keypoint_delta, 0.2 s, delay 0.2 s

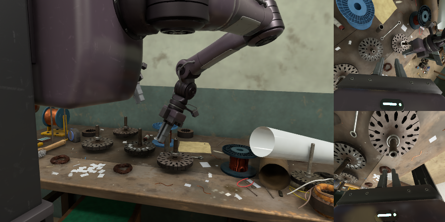R -17 239 764, -42 90 -12, 45 9 -89, 12. L -113 110 891, 39 90 -18, 50 -38 -78, 30. Base. Camera 1123, 1 17 99, 100 -3 0

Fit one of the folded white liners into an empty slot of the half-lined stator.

R577476582458469483428449486 L557560489534461479574460473 B500500500
